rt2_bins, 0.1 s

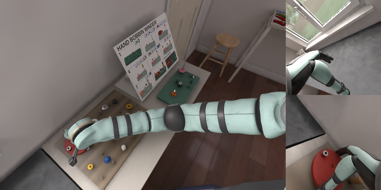R 635 -356 24, -1 0 -100, 84 -54 0, 81, tips 13 -17 100, 18 94 101, 3 94 103. L 538 159 318, 0 0 -100, -100 0 0, 81, tips 13 10 103, 18 -89 104, 3 -90 105. Base. Camera 402 -136 612, -7 -60 -79, -100 8 3

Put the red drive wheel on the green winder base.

0 128 128 132 128 128 128 0 128 128 128 128 128 128 128 128 128 128 128 128 128 128 128 0 128 128 128 128 128 128 128 128 128 128 128 128
